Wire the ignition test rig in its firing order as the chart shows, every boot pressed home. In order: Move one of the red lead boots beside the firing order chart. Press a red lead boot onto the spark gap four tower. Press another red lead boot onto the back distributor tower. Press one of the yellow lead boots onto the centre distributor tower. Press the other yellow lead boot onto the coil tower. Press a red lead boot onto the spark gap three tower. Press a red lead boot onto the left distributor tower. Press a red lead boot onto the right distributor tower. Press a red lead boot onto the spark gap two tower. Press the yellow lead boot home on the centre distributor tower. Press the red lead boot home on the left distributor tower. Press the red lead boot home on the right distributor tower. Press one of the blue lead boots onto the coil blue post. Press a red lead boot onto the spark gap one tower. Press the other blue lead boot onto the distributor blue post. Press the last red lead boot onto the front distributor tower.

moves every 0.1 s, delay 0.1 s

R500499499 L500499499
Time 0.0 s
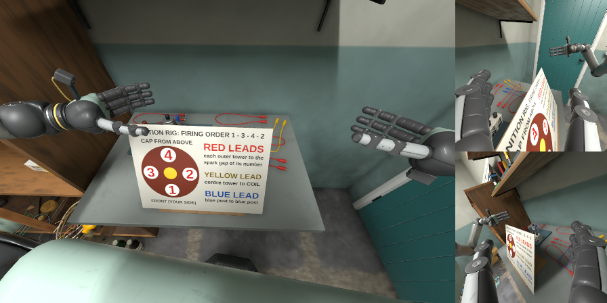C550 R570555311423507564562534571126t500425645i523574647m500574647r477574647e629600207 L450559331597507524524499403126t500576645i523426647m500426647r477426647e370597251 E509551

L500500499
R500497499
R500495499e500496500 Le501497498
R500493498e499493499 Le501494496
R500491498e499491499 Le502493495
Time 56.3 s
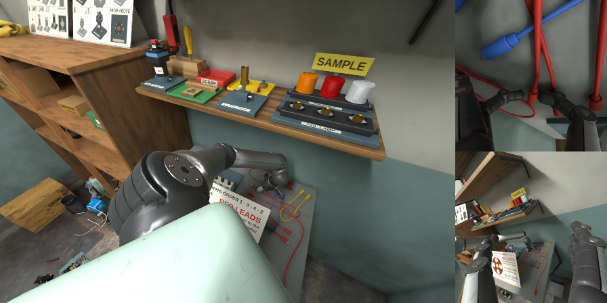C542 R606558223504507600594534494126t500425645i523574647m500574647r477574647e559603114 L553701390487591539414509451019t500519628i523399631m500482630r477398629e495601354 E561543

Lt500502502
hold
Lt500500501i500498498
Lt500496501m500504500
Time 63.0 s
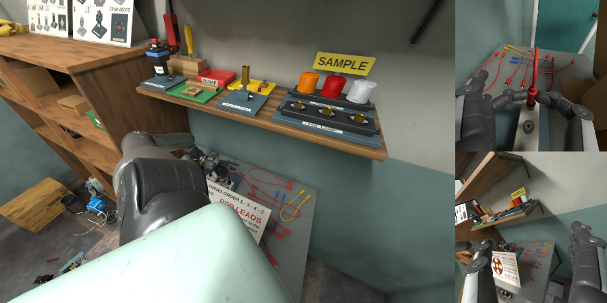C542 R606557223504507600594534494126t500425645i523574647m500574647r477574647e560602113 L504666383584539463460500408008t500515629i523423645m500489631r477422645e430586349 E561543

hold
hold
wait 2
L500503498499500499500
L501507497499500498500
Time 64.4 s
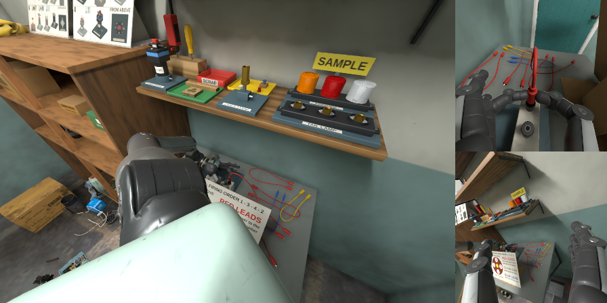C542 R606557224504507600594534494126t500425645i523574647m500574647r477574647e560602114 L505670383585537462460499408008t500514629i523423645m500489631r477422645e433588350 E561543

L499504499
hold
hold
hold
L499505499
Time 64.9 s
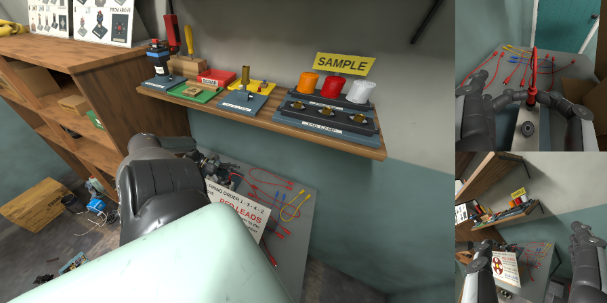C542 R606557224504507600594534494126t500425645i523574647m500574647r477574647e560602114 L505670383585537462460499408008t500514629i523423645m500489631r477422645e433588351 E561543

L499507499501500501500
L499510499
L499512499
L499512499
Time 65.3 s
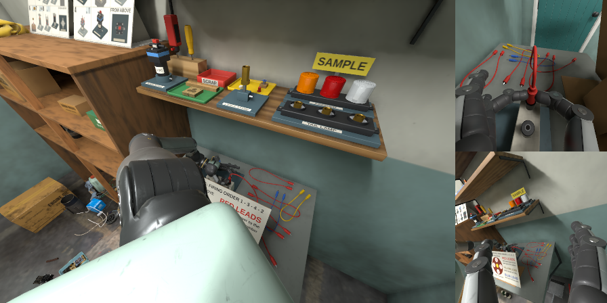C542 R606557224504507600594534494126t500425645i523574647m500574647r477574647e560602114 L505672383585537463460500408008t500515629i523423645m500489631r477422645e434589351 E561543

hold
L498512499
hold
hold
L499506499
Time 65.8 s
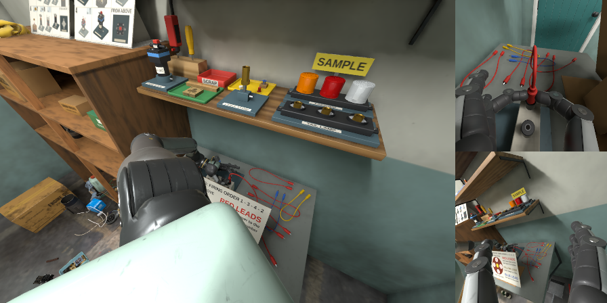C542 R606558224504507600594534494126t500425645i523574647m500574647r477574647e560603115 L505672384585537463460500409008t500515629i523423645m500489631r477422645e435589352 E561543

L499501499
L499500499499500500500
L499499499
hold
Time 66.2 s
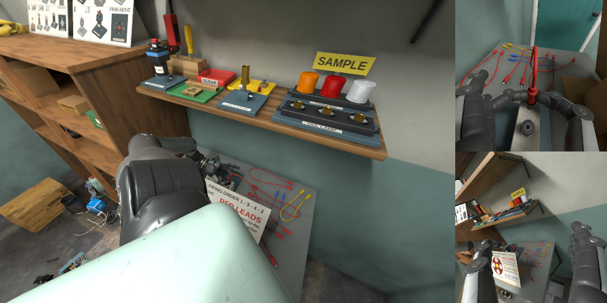C542 R606557224504507600594534494126t500425645i523574647m500574647r477574647e560602113 L505672382585537462460499409008t500515629i523423645m500489631r477422645e433588350 E561543

hold
L499498499
L499497499
hold
hold
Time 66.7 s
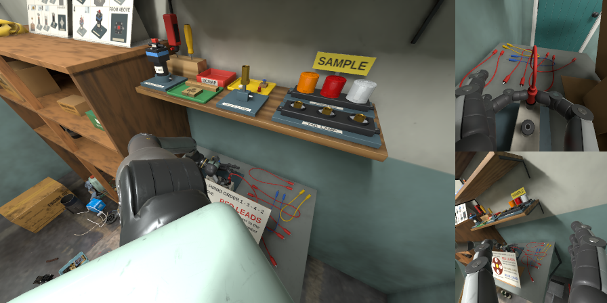C542 R606557223504507600594534494126t500425645i523574647m500574647r477574647e560602113 L504672382585537462460499408008t500514629i523423645m500489631r477422645e433588350 E561543

hold
hold
L499498498
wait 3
Lt500489494m500518489
Lt500498499m500504499
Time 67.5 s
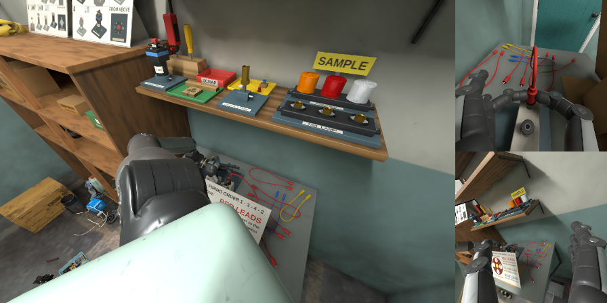C542 R606557223504507600594534494126t500425645i523574647m500574647r477574647e560602113 L504672382585537462460499408008t500514629i523423645m500489631r477422645e433588349 E561543

Lt500501500m500500501
Lm500499500
L500499499t500501499
Lt500501500m500500499
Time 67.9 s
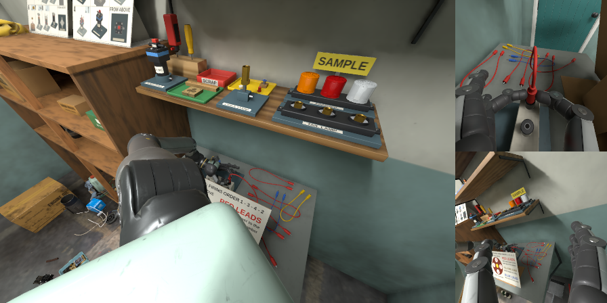C542 R606557223504507600594534494126t500425645i523574647m500574647r477574647e560602113 L504671382585537462460499408011t500516630i523423645m500487633r477422645e433588350 E561543

Lt500505499m500496499
Lt500507500i500489494m500493499r500489494
Li500484491m500494499r500483491
Lt500502500i500483490m500497499
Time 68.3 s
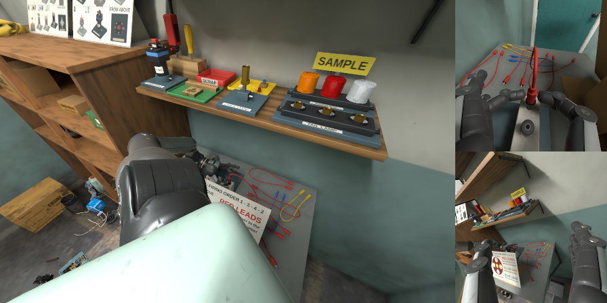C542 R606557223504507600594534494126t500425645i523574647m500574647r477574647e560602113 L504671382585537462460499408022t500521629i523415641m500482631r477414641e433588350 E561543

Lt500499500i500485490r500487492
Lt500498500i500489492m500501500r500490492
Li500493494
hold
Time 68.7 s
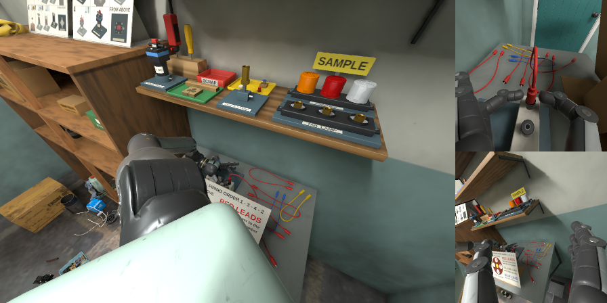C542 R606557224504507600594534494126t500425645i523574647m500574647r477574647e560602113 L504671382585537462460499408021t500520629i523399631m500481631r477400631e433588350 E561543

Li500498498
Li500496496r500499499
L498498499i500496496r500499499
L495497500
L490496503i500496496
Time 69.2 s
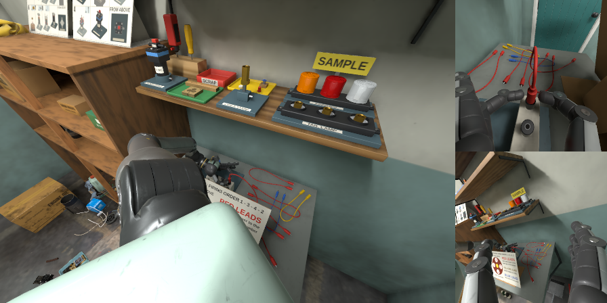C542 R606557223504507600594534494126t500425645i523574647m500574647r477574647e560602113 L504671382585537462460499408021t500520629i523400632m500482631r477398629e433588350 E561543

L484495506i500496496
L479492509502500499500
L474488513506501497500
L472484517510502494500
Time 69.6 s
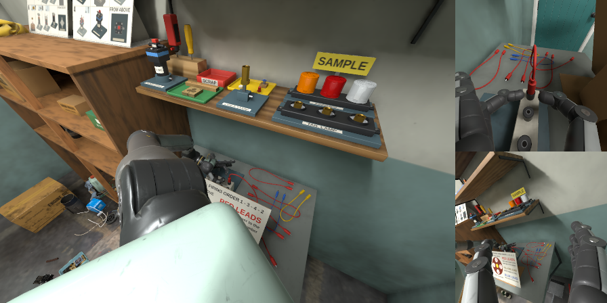C542 R606557223504507600594534494126t500425645i523574647m500574647r477574647e560602113 L497669386585537463460502408021t500520629i523400632m500482631r477397629e432584351 E561543

L472478521516502491500
L476475522521503489500
L481473522523504487500
L489474519523505486500
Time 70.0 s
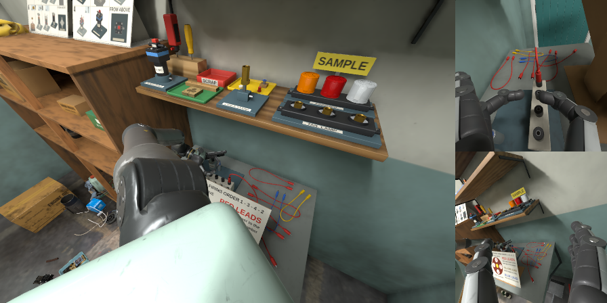C542 R606557223504507600594534494126t500425645i523574647m500574647r477574647e560602113 L486659395589534469458531414020t500520629i523400632m500482631r477397629e430579352 E561543

L499476516522506485500
L510478511521507485500
L520481505521508485500
L530484499519509486500
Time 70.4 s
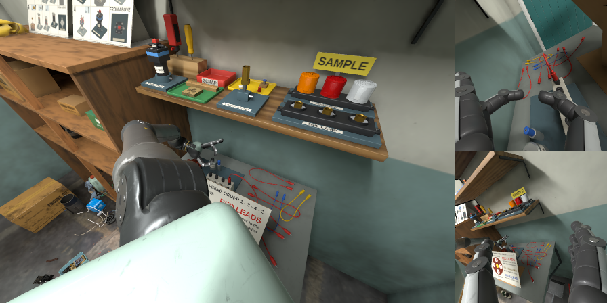C542 R606557224504507600594534494126t500425645i523574647m500574647r477574647e560602113 L487649402592524470462565435020t500520629i523400632m500482631r477397629e431578353 E561543

L539487493517510488500
L545490487516511490500t500503500m500497500
L548493483515511492500t500506500m500494500
L548494480513510494500t500510501m500491500
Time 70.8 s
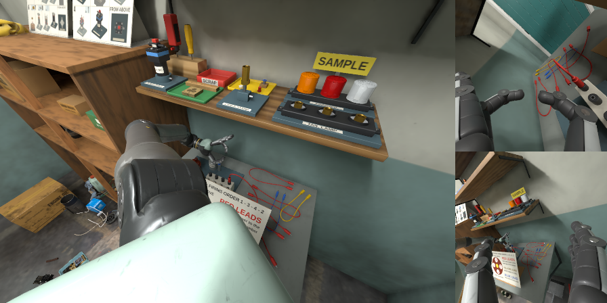C542 R606557224504507600594534494126t500425645i523574647m500574647r477574647e560602113 L505645398590517460466585460023t500521629i523400632m500481631r477397629e434578355 E561543

L547495477512509494500t500511500m500489500
L544496474511509495500t500510501m500491500
L544498471511509495500
L542501469512508495500
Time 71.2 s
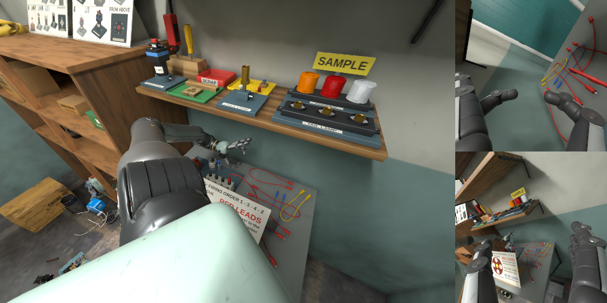C542 R606557223504507600594534494126t500425645i523574647m500574647r477574647e560602113 L525643388585518451469593481044t500532630i523400632m500470631r477397629e438577358 E561543

L540504466512508495500t500501500
L537506463511508496500t500500499
L534508461511509496500
L531511459511510496500
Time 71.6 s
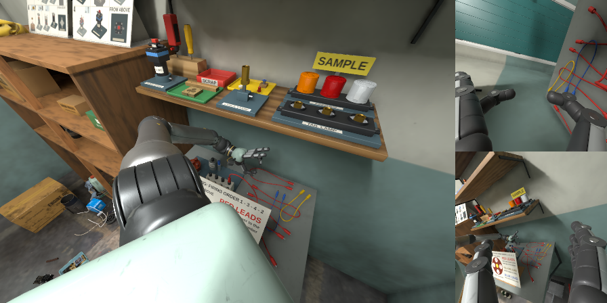C542 R606557223504507600594534494126t500425645i523574647m500574647r477574647e560602113 L542646373580521444475597500048t500534629i523400632m500468631r477397629e443579359 E561543

L529513458512510496500
L526515456512511496500
L525516454512512496500
L524517454513513496500
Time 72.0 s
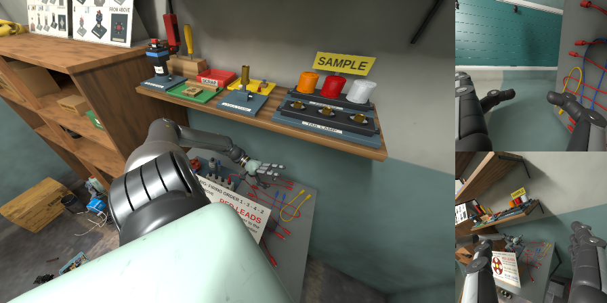C542 R606557223504507600594534494126t500425645i523574647m500574647r477574647e560602113 L554652355572526435483596521048t500533629i523400632m500468631r477397629e451583361 E561543

L522518453513514497500
L520518453514515497500
L518518454514516497500
L516519454515516498500
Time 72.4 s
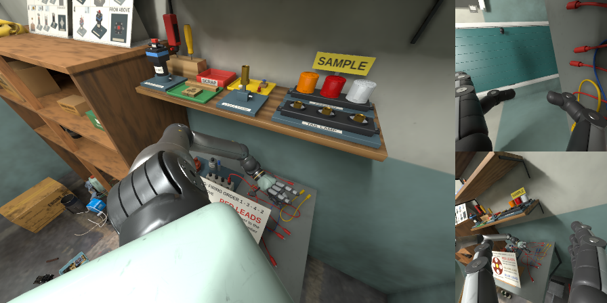C542 R606557223504507600594534494126t500425645i523574647m500574647r477574647e559602113 L564661335559536428495591542048t500533629i523400632m500468631r477397629e462589361 E561543

L514519455517517498500
L512519456517518498500
L509520458518519499500
L506520459519519500500
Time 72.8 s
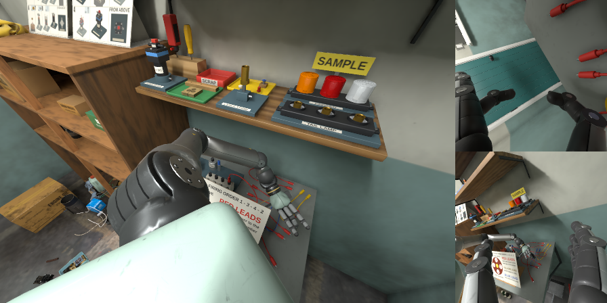C542 R606557223504507600594534494126t500425645i523574647m500574647r477574647e559602113 L569670316541553425512578562048t500533629i523400632m500468631r477397629e476593361 E561543

L503518463520519500500e534502497
L499517467520519500500e534500497
L495516473520519500500
L492516476521519500500
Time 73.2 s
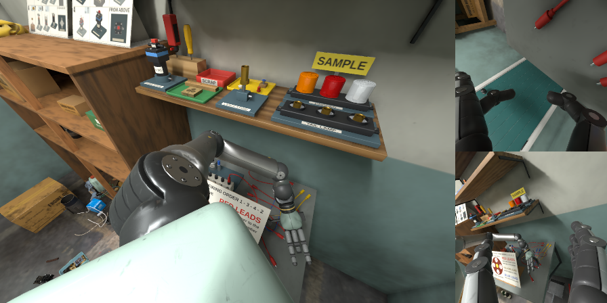C542 R606557223504507600594534494126t500425645i523574647m500574647r477574647e559602113 L570679301521573435532557575048t500533629i523400632m500468631r477397629e489593359 E561543

L490515481522518500500
L488514486522518500500
L485513491522518499500
L483513496521518499500
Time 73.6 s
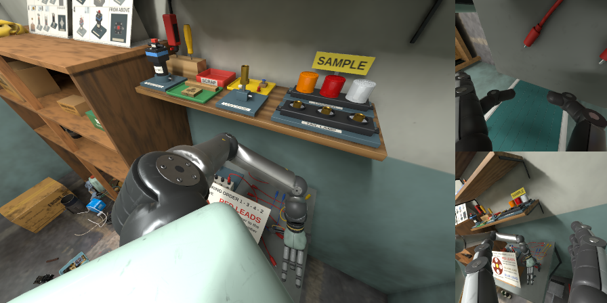C542 R606557223504507600594534494126t500425645i523574647m500574647r477574647e559602114 L565686294506591458554532578048t500533629i523400632m500468631r477397629e501594356 E561543

L482513500521518500500
L482513504520516500500
L483511506517515500500
L485509506514512500500
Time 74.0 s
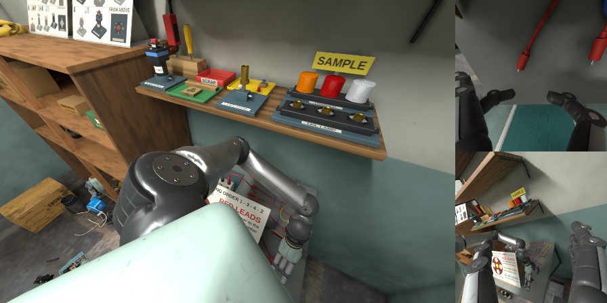C542 R606557223504507600594534494126t500425645i523574647m500574647r477574647e559602114 L558692295500599486573509568048t500533629i523400632m500468631r477397629e509595352 E561543

L489506504510509500500
L493504503506505500500
hold
L498500501
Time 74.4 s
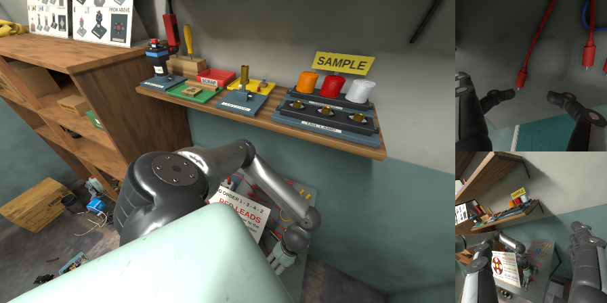C542 R606557223504507600594534494126t500425645i523574647m500574647r477574647e559602114 L554695297499600499580501560048t500533629i523400632m500468631r477397629e512595351 E561543

L499500501500500500500
hold
L499499500
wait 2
L498500502
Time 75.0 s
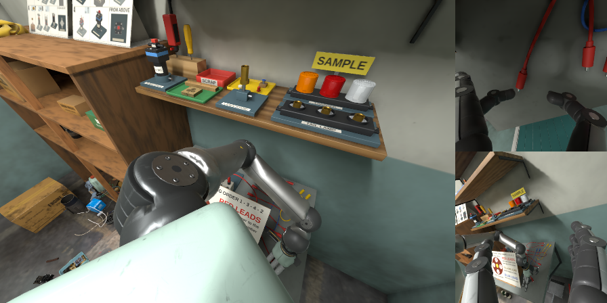C542 R606557223504507600594534494126t500425645i523574647m500574647r477574647e559602114 L554695297499600499580501560048t500533629i523400632m500468631r477397629e512595351 E561543

hold
hold
hold
L496504502502500501500
L494509504503500502500
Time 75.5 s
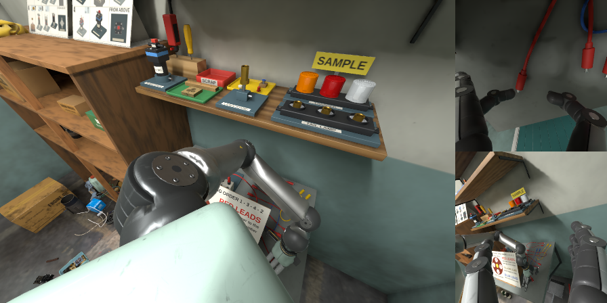C542 R606557223504507600594534494126t500425645i523574647m500574647r477574647e559602114 L554695298499600500580501560048t500533629i523400632m500468631r477397629e512596350 E561543

L493511504502501502500
L493511503501501501500t500499500i500497497m500501500
L494509502t500496500m500505500
L496505501t500492500m500508500
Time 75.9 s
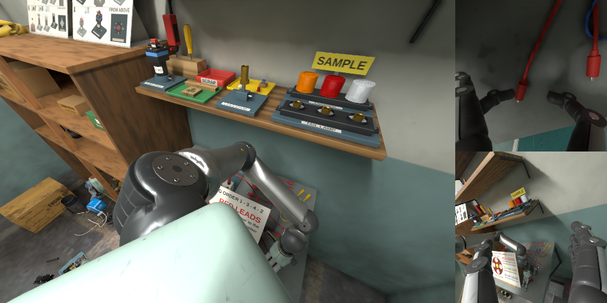C542 R606557223504507600594534494126t500425645i523574647m500574647r477574647e559602114 L551700299496600502581501559047t500533629i523401632m500468631r477397629e511598349 E561543

L498502501t500490500m500511500
L499501501m500507500
Lt500496500m500505500
Lm500504500
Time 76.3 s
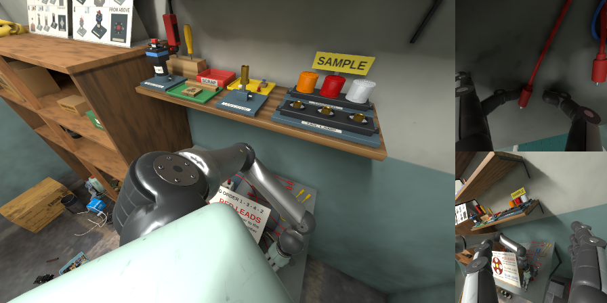C542 R606557223504507600594534494126t500425645i523574647m500574647r477574647e559602114 L551701300497600502581501559029t500525629i523401632m500478631r477397629e511598349 E561543

L498500500t500499500
Lt500498500
L499501500t500496500
L499502500t500498498i500497497m500506497r500501501
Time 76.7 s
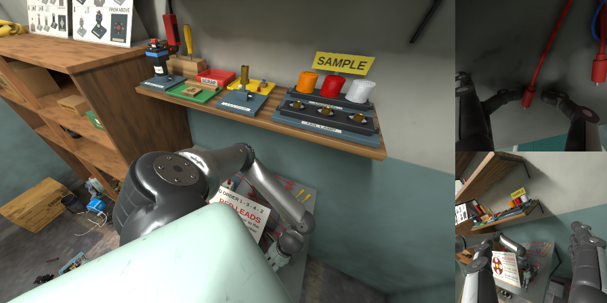C542 R606557223504507600594534494126t500425645i523574647m500574647r477574647e559602114 L551701300497600503581501559024t500523629i523401632m500481631r477397629e511598349 E561543

L499502500t500492496i500499499m500516492r500505504
Lt500487493i500503502m500522487r500506505
L499501500t500499501i500496497m500495502r500499499
Lt500501503i500495496m500490505
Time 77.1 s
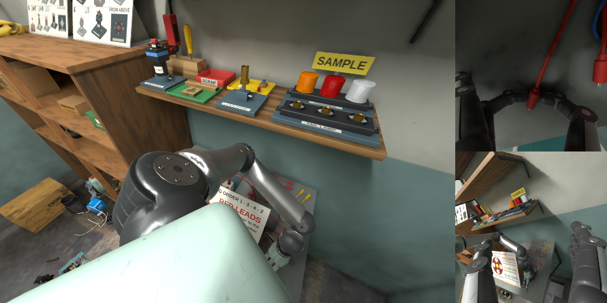C542 R606557223504507600594534494126t500425645i523574647m500574647r477574647e559602114 L551701299496600502581502559010t500518627i523402634m500491626r477400631e511598349 E561543

Lt500502503i500494495m500488506
Li500495495m500493503
L499500500t500503503i500498498
Lm500496502
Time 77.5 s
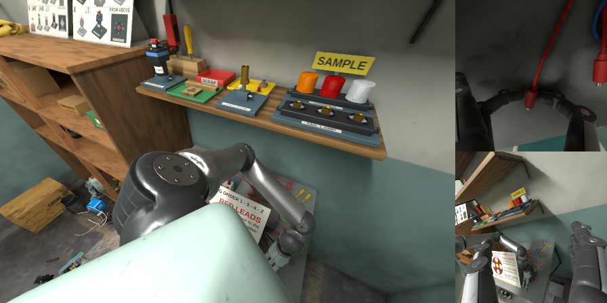C542 R606557223504507600594534494126t500425645i523574647m500574647r477574647e559602114 L551701300497600502581501559018t500518628i523398629m500482630r477398629e511598349 E561543

Lt500503503i500498498
Lt500504503i500498498
Lt500504502
L499501501t500502502i500499499
Lt500497500m500504500
Lt500496500m500505500
Lt500496500
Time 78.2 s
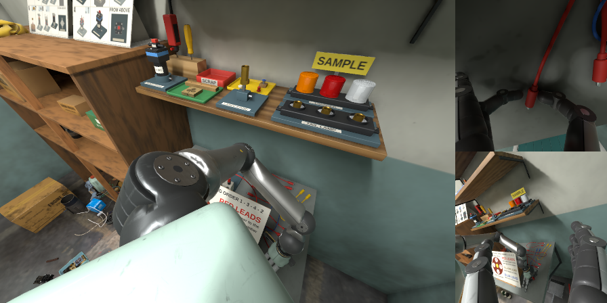C542 R606557223504507600594534494126t500425645i523574647m500574647r477574647e559602114 L551701300497600502581501559019t500518629i523399631m500481631r477398629e511598349 E561543

Lt500497500m500505500
Lt500497500m500505500
Lt500501500m500502499
Lt500495496i500501500m500512493r500504503
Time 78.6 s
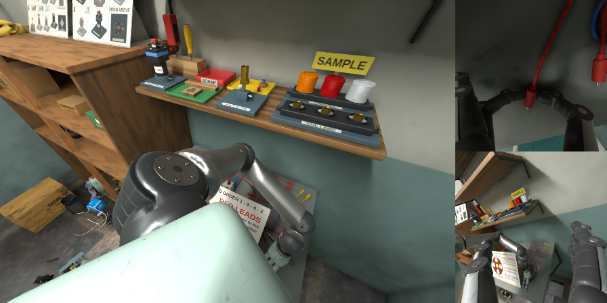C542 R606557223504507600594534494126t500425645i523574647m500574647r477574647e559602114 L551701300497600502581501559012t500515629i523399631m500486631r477398629e511598349 E561543

Lt500489492i500503503m500520486r500506505
Lt500485490i500506505m500524483r500506505
Lt500486491i500506505m500522485r500506505
Lt500485491i500507506m500523485r500506505
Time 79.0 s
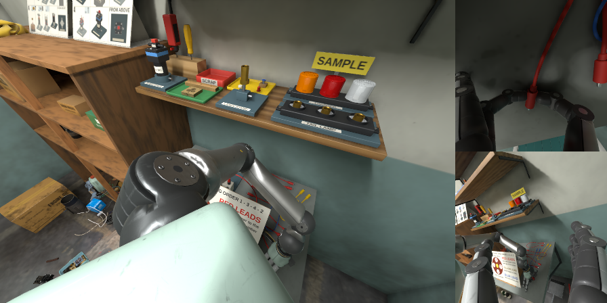C542 R606557223504507600594534494126t500425645i523574647m500574647r477574647e559602114 L551701299496600502581502559008t500514627i523402634m500488629r477401632e511598349 E561543

Lt500485492i500507505r500506505
Li500507505r500506505
Lr500506505
hold
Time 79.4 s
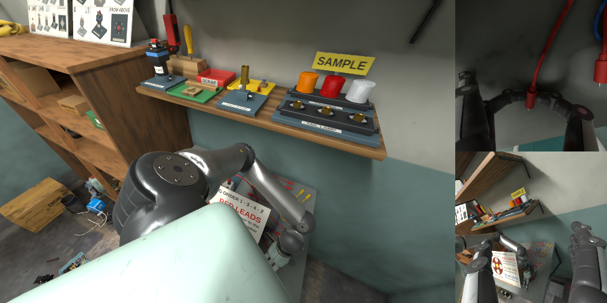C542 R606557223504507600594534494126t500425645i523574647m500574647r477574647e559602114 L551701299495600502581503559008t500514627i523406636m500488629r477403634e511598349 E561543

Lr500507505
L501500501r500508506
L502498500
L504494499
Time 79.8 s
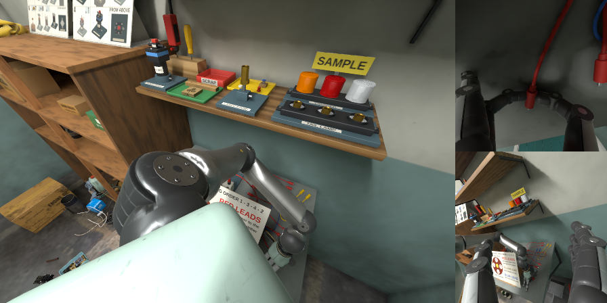C542 R606557223504507600594534494126t500425645i523574647m500574647r477574647e559602114 L551700299495600502581503559008t500514627i523409638m500488629r477406636e512598349 E561543

L505491499
L505488497
L505487496
L503489497
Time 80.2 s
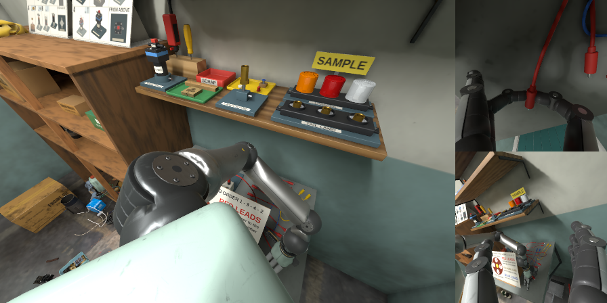C542 R606557223504507600594534494126t500425645i523574647m500574647r477574647e559602114 L554696298496600502581501559008t500514627i523413641m500488629r477411640e514596349 E561543

hold
hold
L499500501
hold
hold
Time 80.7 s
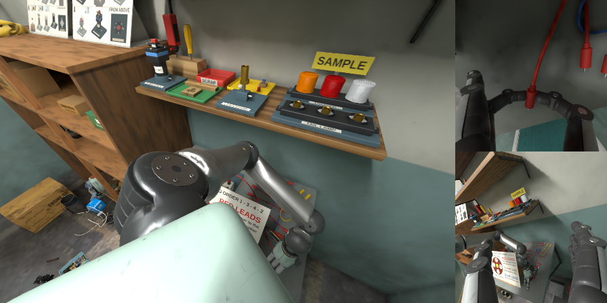C542 R606557223504507600594534494126t500425645i523574647m500574647r477574647e559602114 L554695298497600502581501559008t500514627i523413641m500488629r477411640e514596349 E561543

hold
L502498500497498500500
L506496499494495500500
L511494500490490500500
L516491499485486499500
